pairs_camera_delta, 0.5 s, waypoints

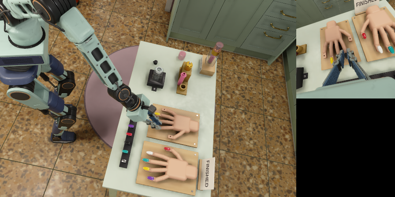R 39 114 1052, 51 50 70, -18 86 -48, 12. Camera 1021, 13 -47 -87

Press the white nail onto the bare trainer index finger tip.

position x=-1 y=+4 z=+7 grip=-12
